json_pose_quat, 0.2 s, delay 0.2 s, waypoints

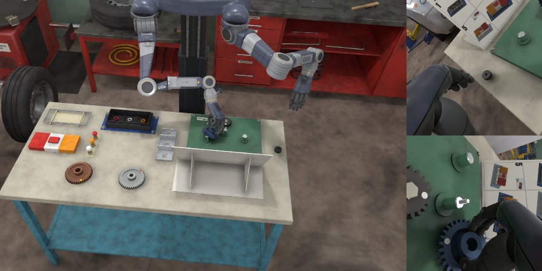R 311 154 69, 38 -27 -89, 56 83 -1, 41, tips 15 19 125, 23 75 125, 7 75 125, -10 40 66, -21 39 59. L 183 550 203, 0 0 -100, -94 34 0, 96, tips 15 12 123, 21 -106 124, 4 -106 125, -13 -107 122, -28 -104 102. Base. Camera 1616 187 1416, -68 -4 -73, -10 99 4
{"right": {"position": [0.311, 0.154, 0.069], "rotation": [0.226, 0.284, 0.929, -0.074], "gripper": 0.041, "thumb": [0.015, 0.019, 0.125], "index": [0.023, 0.075, 0.125], "middle": [0.007, 0.075, 0.125], "ring": [-0.010, 0.040, 0.066], "little": [-0.021, 0.039, 0.059]}, "left": {"position": [0.183, 0.550, 0.203], "rotation": [0.000, 0.575, -0.818, 0.000], "gripper": 0.096, "thumb": [0.015, 0.012, 0.123], "index": [0.021, -0.106, 0.124], "middle": [0.004, -0.106, 0.125], "ring": [-0.013, -0.107, 0.122], "little": [-0.028, -0.104, 0.102]}, "base": [0.000, 0.000, 0.000]}

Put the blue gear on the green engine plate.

{"right": {"position": [0.312, 0.154, 0.067], "rotation": [0.233, 0.281, 0.928, -0.079], "gripper": 0.032, "thumb": [0.015, 0.024, 0.125], "index": [0.023, 0.070, 0.125], "middle": [0.007, 0.070, 0.125], "ring": [-0.010, 0.040, 0.065]}, "left": {"position": [0.183, 0.550, 0.204], "rotation": [0.002, 0.581, -0.814, 0.002]}}
